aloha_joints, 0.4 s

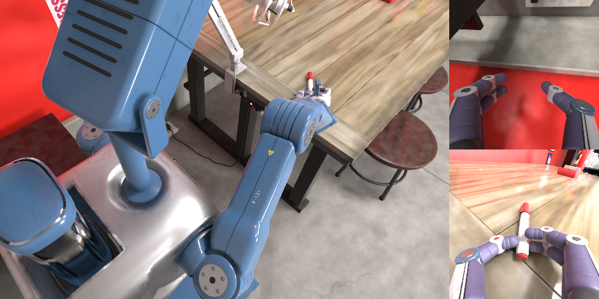R joints 128 -16 79 129 -34 -55, 777 18 754, 74 56 -38, 65 -74 18, 10, tips 0 -17 129, 12 9 129, -12 12 131. L joints 100 41 52 -78 -28 20, 566 738 505, 16 66 -74, -99 11 -12, 56, tips 0 37 145, 12 -36 147, -12 -36 147. Torso joints 413. Camera -26 -311 1491, 43 40 -81, 71 -70 3
[1.739, 0.723, 0.900, -1.361, -0.488, 0.356, 0.44, 0.000, 0.037, 0.145, 0.012, -0.036, 0.147, -0.012, -0.036, 0.147, 2.239, -0.278, 1.387, 2.245, -0.596, -0.967, 0.08, 0.000, -0.017, 0.129, 0.012, 0.009, 0.129, -0.012, 0.012, 0.131, 0.413]

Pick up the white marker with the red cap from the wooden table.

[1.737, 0.723, 0.898, -1.358, -0.487, 0.354, 0.44, 0.000, 0.037, 0.146, 0.012, -0.036, 0.147, -0.012, -0.036, 0.147, 2.353, -0.234, 1.649, 2.311, -0.719, -1.109, 0.00, 0.000, -0.011, 0.126, 0.012, 0.007, 0.129, -0.012, 0.005, 0.128, 0.413]
